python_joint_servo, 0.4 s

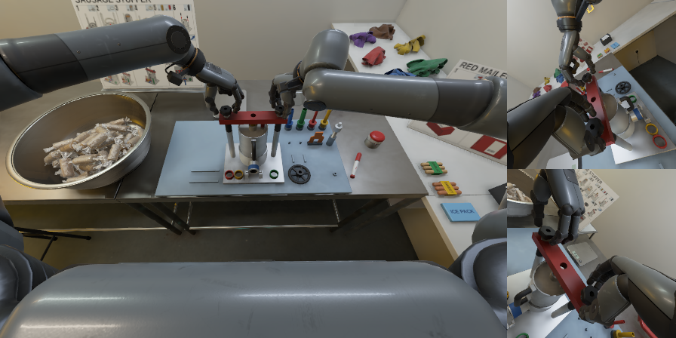R joints 72 69 -72 123 59 -60 56, 568 -88 274, -1 -1 -100, 92 39 -1, 40, tips 17 19 124, 26 75 125, 6 75 125, -13 41 60. L joints 81 66 -74 105 112 -53 -27, 569 81 276, -1 1 -100, -22 97 1, 42, tips 18 -16 124, 26 -74 125, 6 -74 124, -13 -42 59. Torso joints 774. Base. Head 0 58. Camera 117 0 654, 52 0 -85, -1 -100 0
right.servo_j([1.250, 1.200, -1.251, 2.153, 1.027, -1.047, 0.981])
right.gripper.move(0.040)
right.move_thumb(0.017, 0.019, 0.124)
right.move_index(0.026, 0.075, 0.125)
right.move_middle(0.006, 0.075, 0.125)
right.move_ring(-0.013, 0.041, 0.060)
left.servo_j([1.407, 1.152, -1.288, 1.838, 1.957, -0.922, -0.470])
left.gripper.move(0.042)
left.move_thumb(0.018, -0.016, 0.124)
left.move_index(0.026, -0.074, 0.125)
left.move_middle(0.006, -0.074, 0.124)
left.move_ring(-0.013, -0.042, 0.059)
torso.move(0.774)
base.move(0.000, 0.000, 0.000)
head.move(-0.008, 1.020)

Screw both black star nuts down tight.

right.servo_j([1.303, 1.206, -1.214, 1.962, 1.686, -0.872, -0.083])
right.gripper.move(0.043)
right.move_thumb(0.017, 0.017, 0.124)
right.move_index(0.026, 0.076, 0.125)
right.move_middle(0.006, 0.076, 0.125)
right.move_ring(-0.013, 0.040, 0.066)
left.servo_j([1.489, 1.251, -1.492, 2.114, 1.261, -0.790, 0.689])
left.move_thumb(0.017, -0.017, 0.124)
left.move_index(0.026, -0.076, 0.125)
left.move_middle(0.006, -0.076, 0.124)
left.move_ring(-0.013, -0.040, 0.066)
torso.move(0.772)
